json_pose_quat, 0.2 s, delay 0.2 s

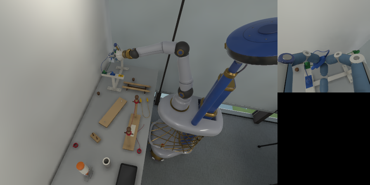R 686 -165 375, 83 -29 -47, -47 -82 -33, 13, tips 0 -19 132, 11 7 131, -10 6 132. Base. Camera 304 786 1175, 9 -62 -78, -98 -20 5
{"arm": {"position": [0.686, -0.165, 0.375], "rotation": [0.013, -0.803, 0.301, -0.515], "gripper": 0.013, "thumb": [0.000, -0.019, 0.132], "index": [0.011, 0.007, 0.131], "middle": [-0.010, 0.006, 0.132]}, "base": [0.000, 0.000, 0.000]}

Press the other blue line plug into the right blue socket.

{"arm": {"position": [0.687, -0.245, 0.397], "rotation": [0.017, -0.812, 0.224, -0.539], "gripper": 0.000, "thumb": [0.000, -0.012, 0.128], "index": [0.010, 0.002, 0.129], "middle": [-0.009, 0.000, 0.129]}}
